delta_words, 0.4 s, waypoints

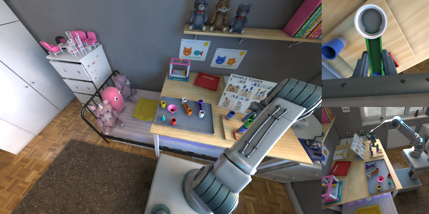R 645 642 425, 0 100 -1, 75 0 -66, 25. Base. Camera 783, 0 77 63, 100 0 0

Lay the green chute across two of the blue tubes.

R right 2 down 21 near 1 tipaway 0 close 10 B500500500
